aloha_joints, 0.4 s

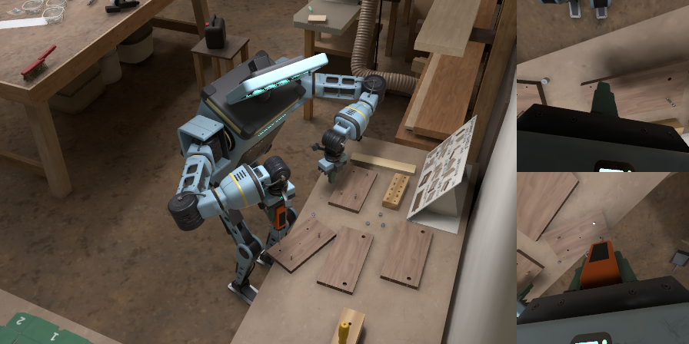R joints 122 61 -79 125 101 -102 -100, 402 -271 1018, 0 0 -100, -26 -96 0, 42. L joints 117 36 -103 128 82 -80 78, 365 121 862, 0 0 -100, 25 97 0, 0. Torso joints 404. Base. Camera 1158 -1180 2312, -50 54 -68, 77 64 -5
[2.038, 0.628, -1.800, 2.236, 1.423, -1.393, 1.365, 0.00, 2.134, 1.065, -1.380, 2.176, 1.765, -1.772, -1.741, 0.38, 0.404, 0.000, 0.000, 0.000]

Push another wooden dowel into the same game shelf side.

[2.041, 0.674, -1.788, 2.133, 1.451, -1.390, 1.213, 0.17, 2.135, 1.064, -1.379, 2.174, 1.766, -1.773, -1.741, 0.29, 0.404, 0.000, 0.000, 0.000]
